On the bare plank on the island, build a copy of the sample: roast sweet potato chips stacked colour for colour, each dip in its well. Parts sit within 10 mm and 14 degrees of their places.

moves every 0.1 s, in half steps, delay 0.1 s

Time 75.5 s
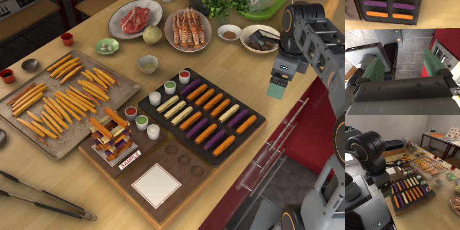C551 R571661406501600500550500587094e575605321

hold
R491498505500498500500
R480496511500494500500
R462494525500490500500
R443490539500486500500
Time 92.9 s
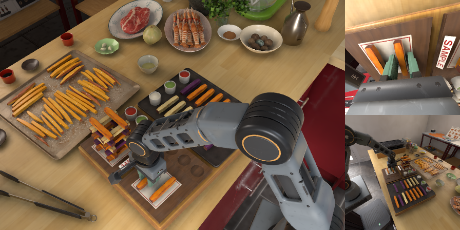C551 R481718368501600499428501569026e539616336

R510456517
R522456535500500500496
R536468560
R548486578500502500500
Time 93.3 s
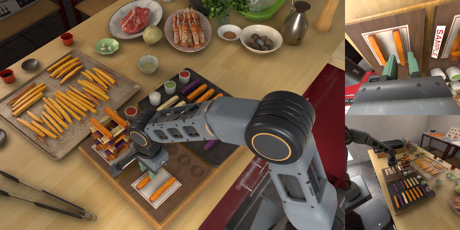C551 R483710372500600499428501569026e544614335

R553498586
R553506588
R553510586502500501500
R553510586
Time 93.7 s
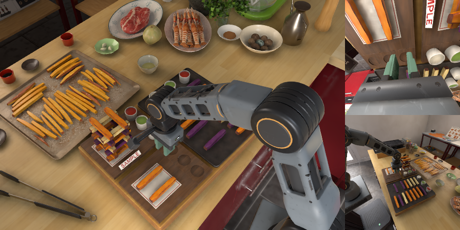C551 R494709389500600499429501570022e547614341

R553510586502502501500
R553512586
R549512581
R541514569
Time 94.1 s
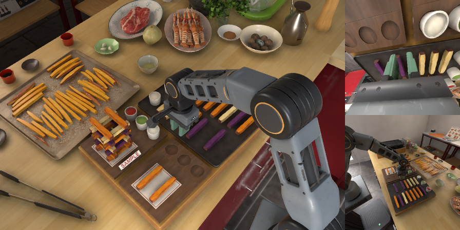C551 R506711408500600499429500571022e549618350

R530514549
R518514531
R508512516
R503510508
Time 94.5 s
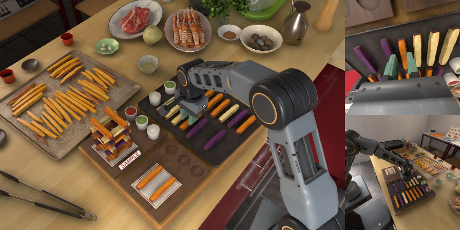C551 R513714420500600499429500571022e550621357

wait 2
R500500500
hold
R500500500500500500504
R500502500
R502504501
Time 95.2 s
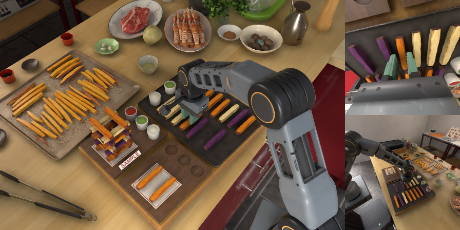C551 R513715421500600500429500571022e550622358

R501506503
R499506502
R499508502
R500510500503498499500
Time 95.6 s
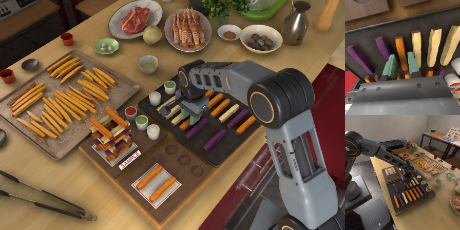C551 R513716421500600499429500571026e550622358

R500510500
R500510500500500500500
R500510500
R500510500500500500486
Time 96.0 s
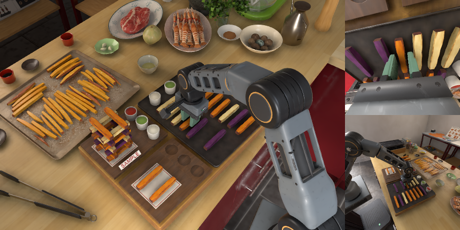C551 R513719421500600500429500570026e549623359

R500508500
R500504500
hold
hold
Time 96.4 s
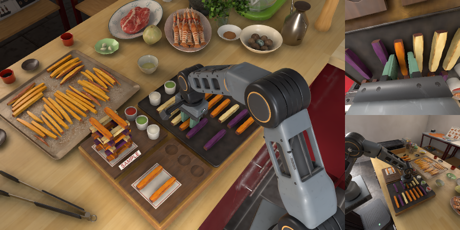C551 R513720421500600500429500570023e549624360

hold
hold
hold
R500484500500504500500
R498466495500508500500
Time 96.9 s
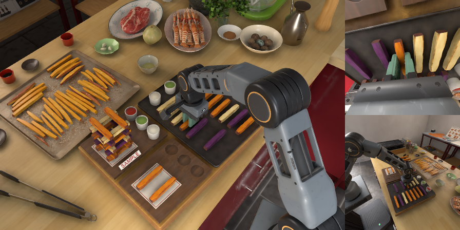C551 R513720421500600500429500570014e549624360

R492456484500520500500
R485458468500532500500
R477468456500538500500
R474476448498538499500
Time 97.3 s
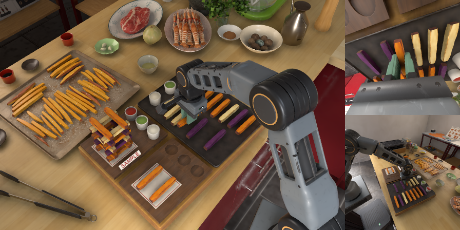C551 R511712418500600501440500580014e550620355

R472484446498538499500
R472490446500538500500
R472494446499538502500
R471494445497538501500
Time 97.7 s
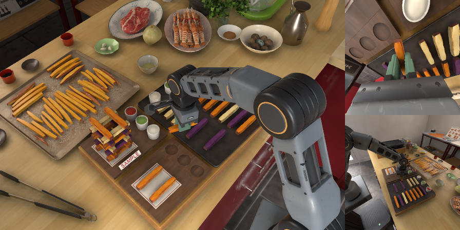C551 R506708406500600501465500594014e550616347

R471494445498536499500
R471496443500536500500
R473496444500538500500
R472496446498538499500
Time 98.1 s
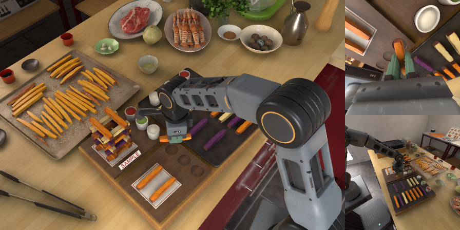C551 R499707394500600501493500600014e550613341

R471494445498538499500
R471496443500538500500
R471494443499538502500
R471496443497538501500
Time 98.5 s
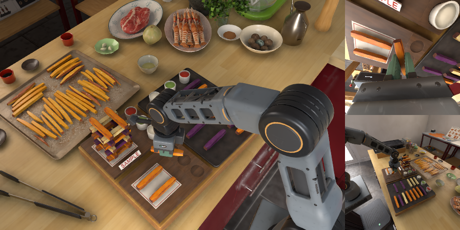C551 R493706381501600501521499598014e550612336

R472496446498538499500
R471496445500538500500
R471498445500538500500
R472500446498538499500
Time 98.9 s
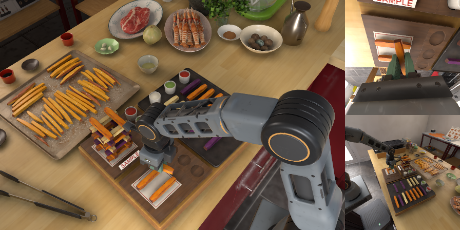C551 R487705369500600500548499588014e549611332

R478504454498532499500
R482508465500524500500
R489510478499514502500
R496508490499506502500
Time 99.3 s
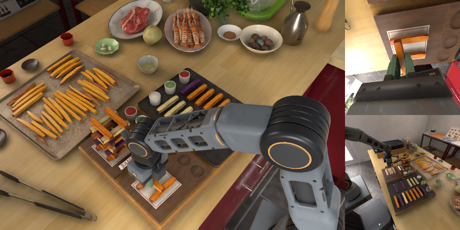C551 R482706359501600500568499573014e547611329

R499504497
hold
hold
hold
R500512500
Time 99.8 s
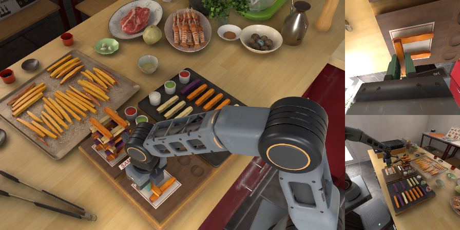C551 R481707358500600500570500572014e547612329

R500524500499500497500
R500528500
R500524500
R502518501
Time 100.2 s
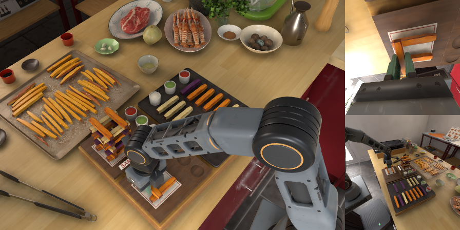C551 R481711358501600500570500572014e544613330

R500512500500500500512
R500506500
R500502500
hold
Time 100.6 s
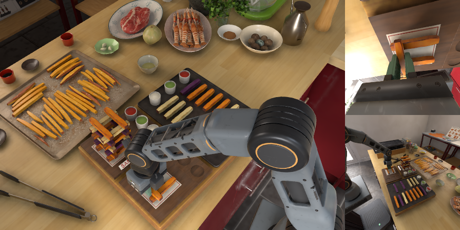C551 R481714358501600500570500572015e543613330

hold
hold
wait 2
R500484500
R503466503500496500500
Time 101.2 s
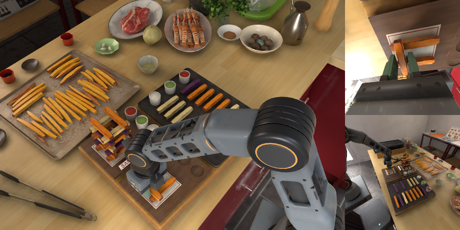C551 R481714358501600500570500572026e543614330

R515456517500484500500
R525456534499472502500
R538470550499466502500
R547486560500462500500
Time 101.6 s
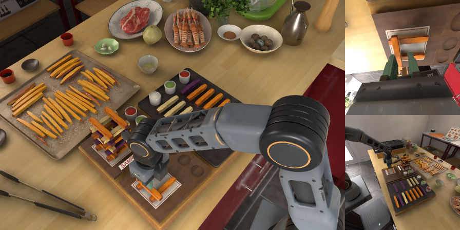C551 R484706361500600499561500579026e548611329

R547498565502462501500
R547504565502464501500
R550508563501464498500
R552510564501462498500
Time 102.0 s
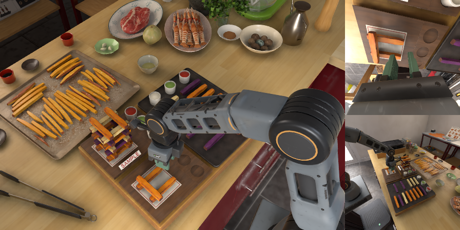C551 R494704375500600500537500593026e553610332

R549508565502462501500
R548508563502464501500
R548508563500464500500
R549510565500462500500
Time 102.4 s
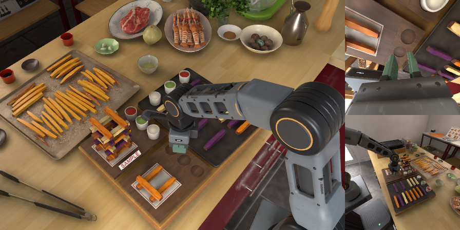C551 R505706389500600500510500599026e555611337

R549508565502462501500
R548508563503462499500
R548508563503464499500
R549508565500464500500
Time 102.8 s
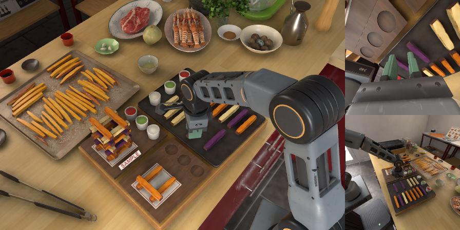C551 R516708403500600499481500598026e556613344

R549508565500462500500
R550508563502462501500
R548508563502464501500
R548510563503464499500
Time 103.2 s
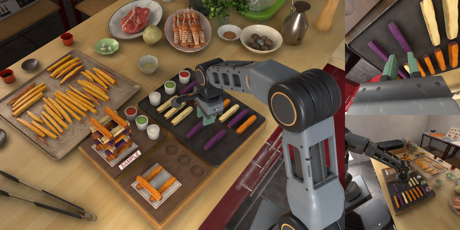C551 R526710417500600499455501589026e558616352

R548512563503464499500
R545512559500464500500
R536514545500472500500
R524514531502482501500
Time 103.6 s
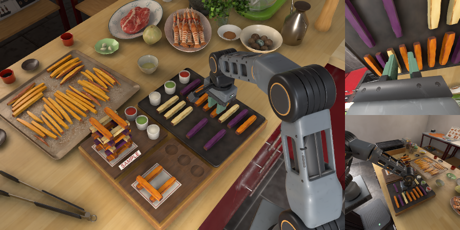C551 R537712430500600499432501574026e560621360

R512512518502490501500
R506510507
hold
hold
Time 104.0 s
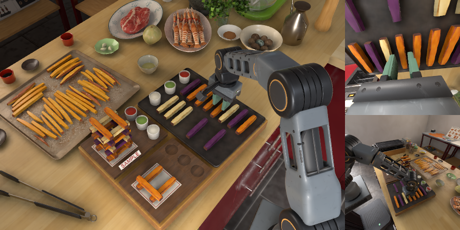C551 R540715435499600499426500567026e561623364

hold
R499500502
hold
hold
R497502497
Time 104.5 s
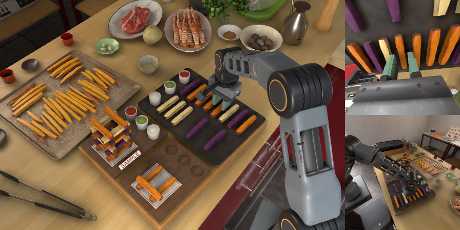C551 R540715435499600500426500567026e561623364

R496506494501500498500
R496508494
R495508496
R496508498
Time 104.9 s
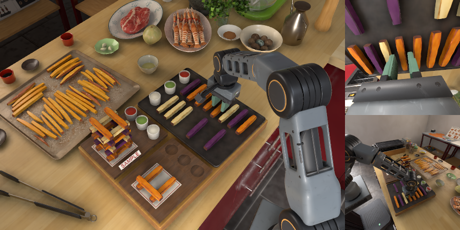C551 R539716434500600500426500567026e560623364

R498510499
R500510500
R500510500
R500510500
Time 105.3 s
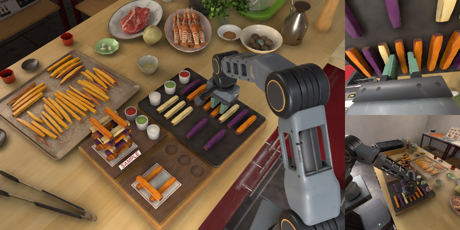C551 R539718434500600500426500567026e560624365

R501510498500500500486
R500506500
R502502501
hold
